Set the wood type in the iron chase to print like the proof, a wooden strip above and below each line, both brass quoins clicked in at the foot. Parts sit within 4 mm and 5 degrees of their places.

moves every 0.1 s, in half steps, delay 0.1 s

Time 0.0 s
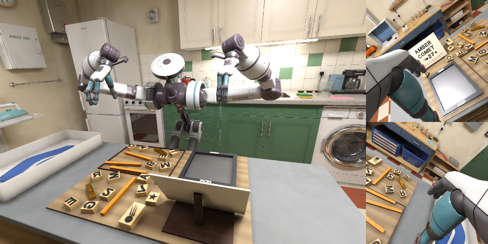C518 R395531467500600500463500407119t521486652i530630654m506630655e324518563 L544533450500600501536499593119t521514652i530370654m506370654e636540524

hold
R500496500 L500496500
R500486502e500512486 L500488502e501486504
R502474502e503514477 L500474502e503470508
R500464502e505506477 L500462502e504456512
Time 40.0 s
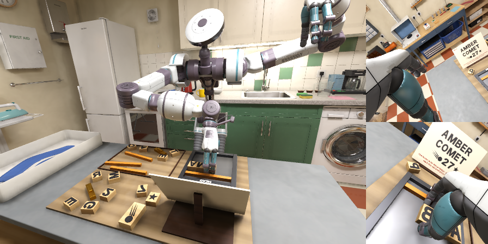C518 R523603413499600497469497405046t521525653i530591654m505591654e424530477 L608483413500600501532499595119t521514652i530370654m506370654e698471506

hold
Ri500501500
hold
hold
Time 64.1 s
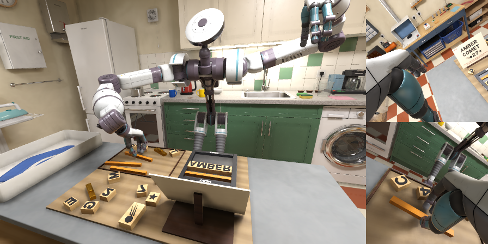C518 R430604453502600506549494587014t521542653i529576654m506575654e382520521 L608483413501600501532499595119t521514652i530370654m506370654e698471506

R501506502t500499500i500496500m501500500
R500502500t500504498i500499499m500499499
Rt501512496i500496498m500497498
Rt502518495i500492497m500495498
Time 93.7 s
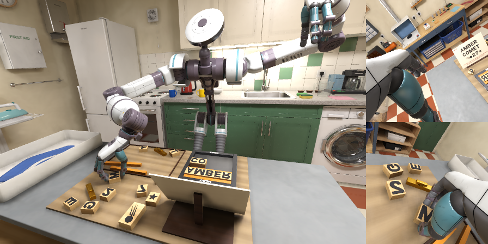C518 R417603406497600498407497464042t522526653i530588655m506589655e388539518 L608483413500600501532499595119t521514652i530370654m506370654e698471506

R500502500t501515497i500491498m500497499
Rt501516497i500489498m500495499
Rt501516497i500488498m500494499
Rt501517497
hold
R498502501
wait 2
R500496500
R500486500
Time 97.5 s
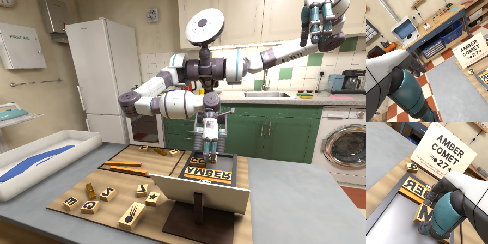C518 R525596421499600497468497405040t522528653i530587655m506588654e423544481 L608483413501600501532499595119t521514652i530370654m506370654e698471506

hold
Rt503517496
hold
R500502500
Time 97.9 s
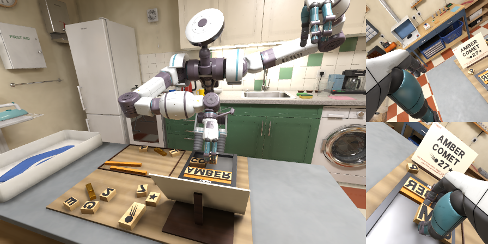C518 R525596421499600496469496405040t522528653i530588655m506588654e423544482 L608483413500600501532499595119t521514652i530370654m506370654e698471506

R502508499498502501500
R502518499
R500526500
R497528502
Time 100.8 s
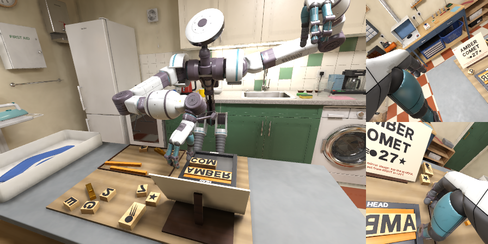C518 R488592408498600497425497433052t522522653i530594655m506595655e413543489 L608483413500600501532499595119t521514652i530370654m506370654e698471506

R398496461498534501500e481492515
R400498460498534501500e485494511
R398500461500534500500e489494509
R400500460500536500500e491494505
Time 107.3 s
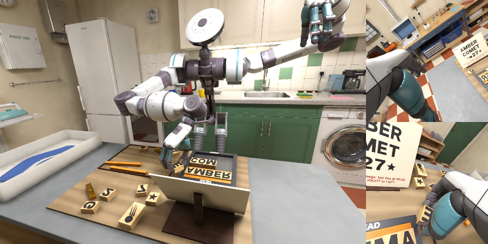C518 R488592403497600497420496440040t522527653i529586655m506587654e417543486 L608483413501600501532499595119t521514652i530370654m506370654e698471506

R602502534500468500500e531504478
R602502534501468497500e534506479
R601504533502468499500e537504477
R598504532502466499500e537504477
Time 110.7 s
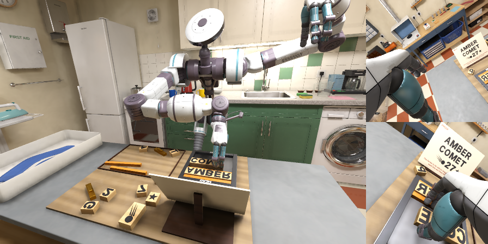C518 R534598418498600496467495406053t521522653i530594655m506595655e432546477 L608483413500600501532499595119t521514652i530370654m506370654e698471506

R469474518500442500500e411452538
R451482532502426499500e385448565
R433488544502418499500e369448590
R424488552502416499500e370442603
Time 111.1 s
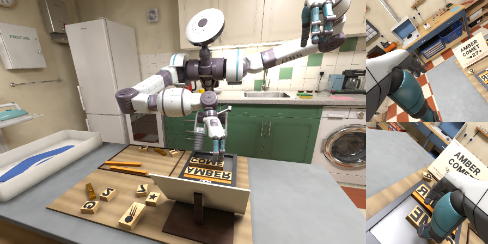C518 R527593423499600496511496401053t521522653i530594655m506595655e410534488 L609483412500600501532499595119t521514652i530370654m506370654e698471506

R420492554502418499500e384440604
R424494549503422498500e406436594
R431498545503430498500e428438580
R441498538503438496500e448434559
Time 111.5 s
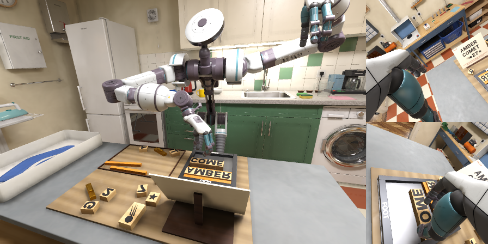C518 R513591433500600497558497419053t521522653i530594655m506595655e394525503 L608483413500600501532499595119t521514652i530370654m506370654e698471506

R443500534503444498500e463436544
R444500531503446498500e471454539
R447500532502446499500
R447502532502446499500e480514539
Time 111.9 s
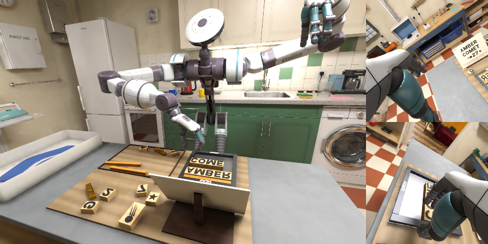C518 R500591441502600498589498454053t521522653i530594655m506595655e384513516 L609483413500600501532499595119t521514652i530370654m506370654e698471506

R446502535503444501500e485550538
R439506539504436500500e491578537
R437510542504428500500e496564525
R441512538502422499500e505534502
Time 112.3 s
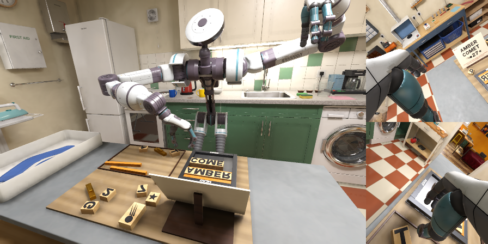C518 R490592448502600499599498489053t521522653i530594655m506595655e381522523 L608483413500600501532499595119t521514652i530370654m506370654e698471506

R452512529503422501500e514514476
R470520519503434501500e520512466
R484524512503452501500e520512466
R494518506504474503500
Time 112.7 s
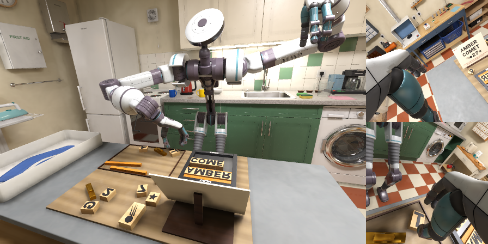C518 R480595455503600500590497544053t521522653i530594655m506595655e384527520 L608483413501600501532499595119t521514652i530370654m506370654e698471506

hold
hold
hold
R500512500498500501500
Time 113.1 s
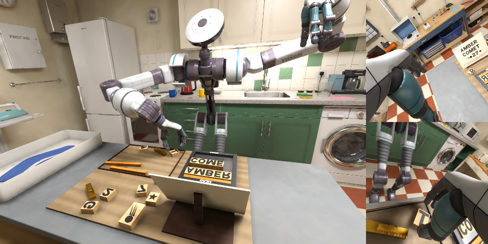C518 R479596455502600502587497550053t521522653i530594655m506595655e385528518 L608483413501600501532499595119t521514652i530370654m506370654e698471506

R500524500497500504500t500502500i500497500m500498500
R500530500t500505500i500494500m500495500
R500528500t500505500i500494500m500495500
R498522501t500504500i500494500m500495500
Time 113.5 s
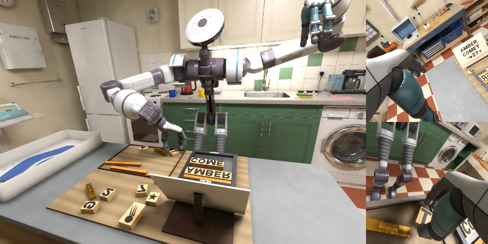C518 R479601455500600501587499550046t521525653i530590655m506591655e385530518 L608483413500600501532499595119t521514652i530370654m506370654e698471506

R498514501t500504500m500495500
Rt500503499i500496499m500499499
Rt501510498i500492498m500498499
Rt501516497i500489497m500496498
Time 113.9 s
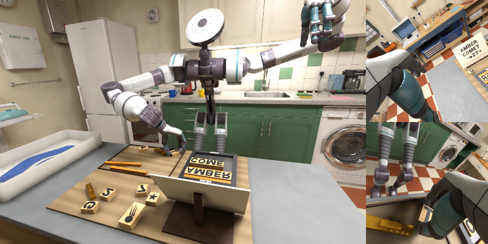C518 R479603455500600501587499550042t521526653i530588655m506588655e385531518 L608483413500600501532499595119t521514652i530370654m506370654e698471506

Rt502517497i500489498
Rt502518497i500488498m500495499
R500492500i500488497
R500484500
R502468499e496480500
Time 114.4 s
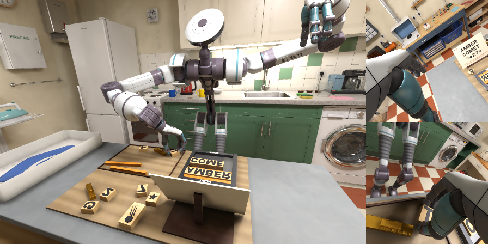C518 R479603455500600501587499550040t521527653i530587655m506588654e385531518 L608483413500600501532499595119t521514652i530370654m506370654e698471506

R503458501500502500500e496476500
R505462497500514500500e491480509
R512476493500530500500e489490518
R525486484499546498500e489494518
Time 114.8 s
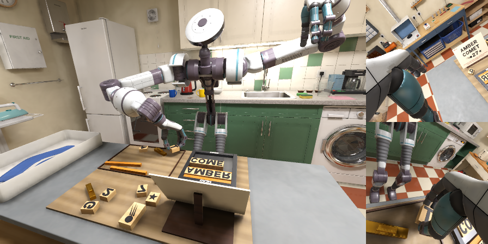C518 R480595455500600501590499544040t521527653i530587655m506588654e384526520 L609483413500600501532499595119t521514652i530370654m506370654e698471506

R539490476499556498500
R553494468499560498500
R562494463499560498500
R566494463499560498500e508492482
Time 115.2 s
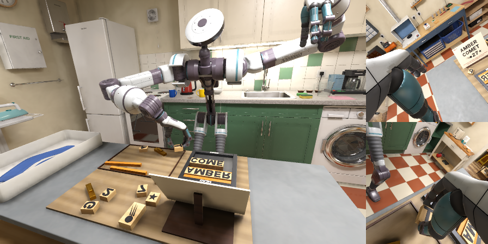C518 R489593449500600500600500506040t521527653i530587655m506588654e383526520 L608483413501600501532499595119t521514652i530370654m506370654e698471506

R565494461497560499500e511486475
R565496461496560497500e516488471
R565498461496560497500e520500466
R565498461496560497500e528512459
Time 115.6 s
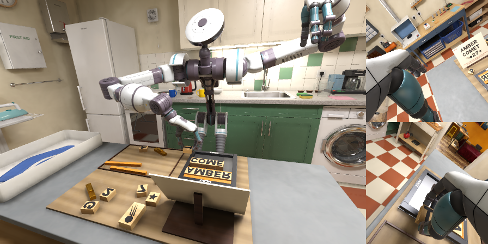C518 R500593442500600500595500469040t521527653i530587655m506588654e386524515 L608483413501600501532499595119t521514652i530370654m506370654e698471506

R568498462497560499500e535524453
R567500460497560499500e546536447
R567500460497562499500e555548442
R567500460496562500500e563550437
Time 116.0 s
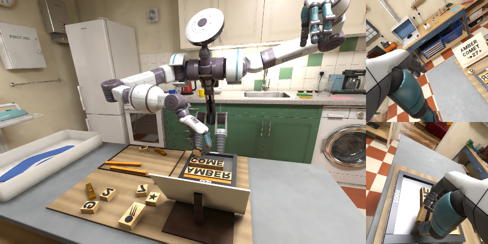C518 R514592434500600499573499432040t521527653i530587655m506588654e393528505 L608483413501600501532499595119t521514652i530370654m506370654e698471506

R567500460496562500500
R566500458496560500500
R566504458497560499500
R567504460497562499500e604540428
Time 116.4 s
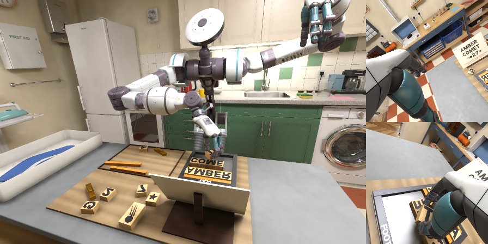C518 R527592425500600498537498407040t521527653i530587655m506588654e408538492 L608483413501600501532499595119t521514652i530370654m506370654e698471506

R564504462498562501500e610532431
R553506468497560504500e606530440
R541508475499558503500e600532453
R526510485498548501500e576528469
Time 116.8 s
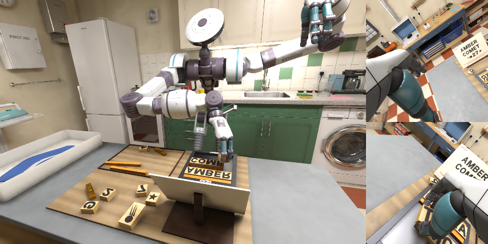C518 R539593417500600497495497400040t521527653i530587655m506588654e429545478 L608483413501600501532499595119t521514652i530370654m506370654e698470506

R516512491498534501500
R505510497498518501500
hold
R500500500499500503500
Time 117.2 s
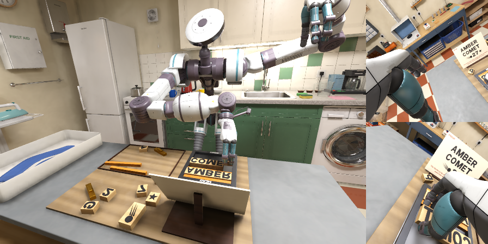C518 R543595415500600497469497405040t521527653i530587655m506588654e440550474 L608483413501600501532499595119t521514652i530370654m506370654e698471506

hold
hold
R502504499500502500500
R503510498503504501500
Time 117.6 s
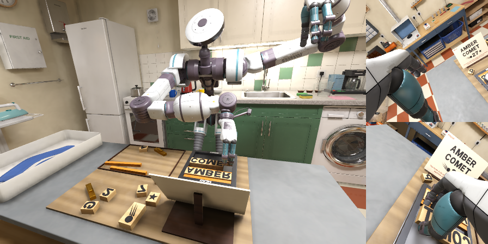C518 R543595415498600496469496405040t521527653i530587655m506588654e441550474 L608483413501600501532499595119t521514652i530370654m506370654e698471506

R502514499
R500514500
R497510502
R492506502
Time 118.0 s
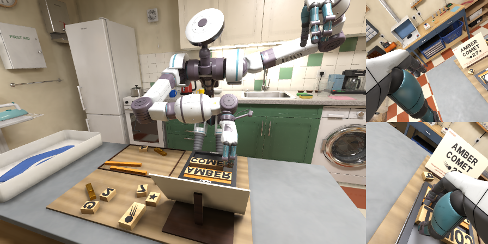C518 R543598415498600498468497405040t521527653i530587655m506588654e442551474 L608483413500600501532499595119t521514652i530370654m506370654e698471506

R494504501
R497510499
R500518500
R500524500t502513497i499491498m500496499
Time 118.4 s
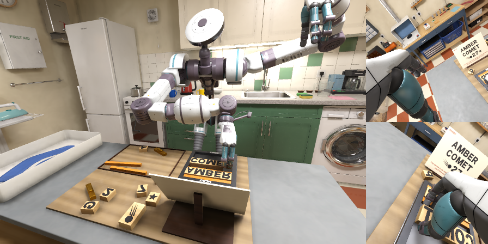C518 R542599415498600498467497405040t522527653i530587655m506588654e441552475 L608483413500600501532499595119t521514652i530370654m506370654e698471506

R500518500t500504500i500497500m500499500e499502503
R500508500t500499500i500501500m500501500
hold
Ri500501500m500501500
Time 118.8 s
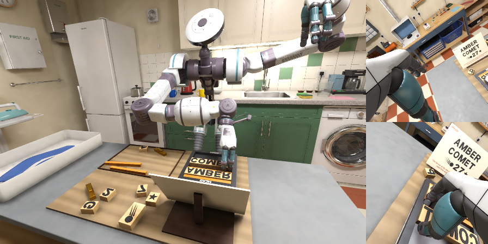C518 R542603415498600498468497405043t522525653i530588655m506589654e441553475 L608483413501600501532499595119t521514652i530370654m506370654e698471506

Rt500499500m500501500
Rt500497500i500503500m500503500
Rt500495500i500506500m500505500
Rt500497500m500504500
Ri500502500
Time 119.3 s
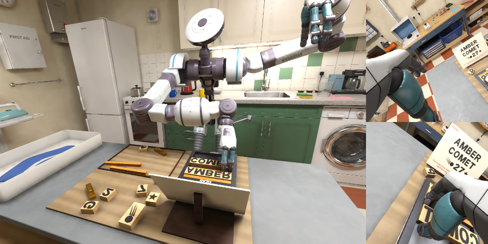C518 R542603415498600498468497405049t522523653i530592655m506592654e441553475 L608483413500600501532499595119t521514652i530370654m506370654e698471506

R500496500
R501488502
R501476502
R500466500t500502500i500498500m500499500
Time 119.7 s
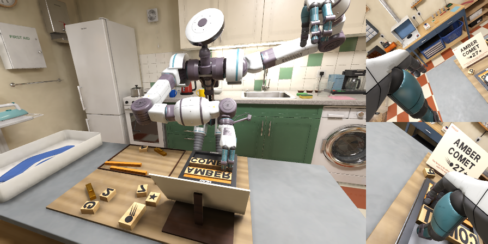C518 R542601416498600498467497405053t521521653i530594655m506594654e441552475 L608483413500600501532499595119t521514652i530370654m506370654e698471506

R495464498500486500500t500506500i500495500m500496500
R484470500500468500500t500509500i500492500m500492500e452466509
R460478502500448500500t500510500i500490500m500490500e413458528
R435484502500436500500t500510500i500494500m500490500e383454550
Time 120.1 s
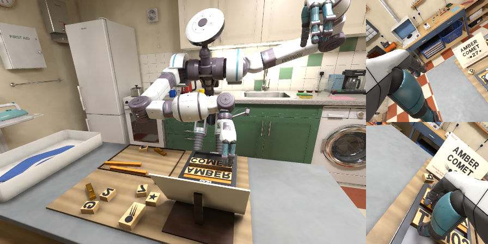C518 R541595415498600497478497403043t522527653i530589655m506590654e437549475 L609483413500600501532499595119t521514652i530370654m506370654e698471506

R412488503502428499500t500503500i500494500m500495500e366452573
R398490502502426499500t500503500m500497500e364446585
R392492503501426497500t500502499i500496499e373444592
R390494504501426497500t500499500i500499500e390432587
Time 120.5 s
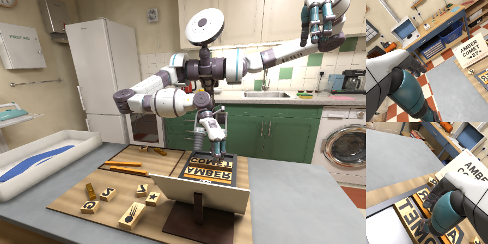C518 R525592416498600497526498403026t522534653i530581655m506581654e413538488 L608483413500600501532499595119t521514652i530370654m506370654e698471506

R398494502501432497500t499500500i500499500e413426574
R409492501503440496500t500506499i500496499m500498499
R418498500503446498500t500502500i500500499m500499500
R419498499502448499500i500501500
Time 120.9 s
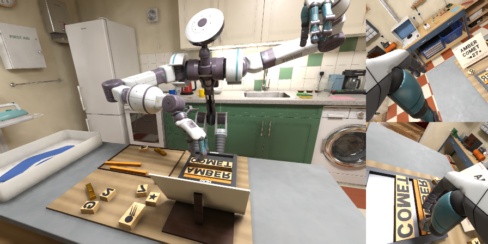C518 R505591417499600497568498427022t521536653i530578654m506580654e394525503 L608483413500600501532499595119t521514652i530370654m506370654e698471506

R419498499501448497500
R419500499502448499500e483496523
R418502500502444499500e490498515
R413500501502442499500e497506506
